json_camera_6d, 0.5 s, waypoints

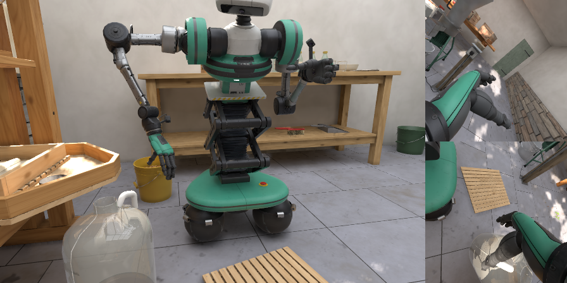R -202 106 951, -28 91 30, 83 39 -40, 96, tips 15 -12 123, 21 106 124, 4 106 125, -13 107 122, -28 104 102. L 280 -222 717, -76 20 -62, -64 -13 75, 96, tips 15 12 123, 21 -106 124, 4 -106 125, -13 -107 122, -28 -104 102. Camera 792, -2 -97 -24
{"right": {"position": [-0.202, 0.106, 0.951], "rotation": [0.481, -0.135, 0.866, 0.830, 0.387, -0.401], "gripper": 0.096, "thumb": [0.015, -0.012, 0.123], "index": [0.021, 0.106, 0.124], "middle": [0.004, 0.106, 0.125], "ring": [-0.013, 0.107, 0.122], "little": [-0.028, 0.104, 0.102]}, "left": {"position": [0.280, -0.222, 0.717], "rotation": [-0.071, -0.971, -0.227, -0.644, -0.129, 0.754], "gripper": 0.096, "thumb": [0.015, 0.012, 0.123], "index": [0.021, -0.106, 0.124], "middle": [0.004, -0.106, 0.125], "ring": [-0.013, -0.107, 0.122], "little": [-0.028, -0.104, 0.102]}}

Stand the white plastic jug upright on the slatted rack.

{"right": {"position": [-0.261, 0.104, 0.881], "rotation": [0.232, 0.095, 0.968, 0.778, 0.579, -0.243], "gripper": 0.096, "thumb": [0.015, -0.012, 0.123], "index": [0.021, 0.106, 0.124], "middle": [0.004, 0.106, 0.125], "ring": [-0.013, 0.107, 0.122], "little": [-0.028, 0.104, 0.102]}, "left": {"position": [0.280, -0.221, 0.717], "rotation": [-0.071, -0.971, -0.227, -0.644, -0.129, 0.754], "gripper": 0.096, "thumb": [0.015, 0.012, 0.123], "index": [0.021, -0.106, 0.124], "middle": [0.004, -0.106, 0.125], "ring": [-0.013, -0.107, 0.122], "little": [-0.028, -0.104, 0.102]}}
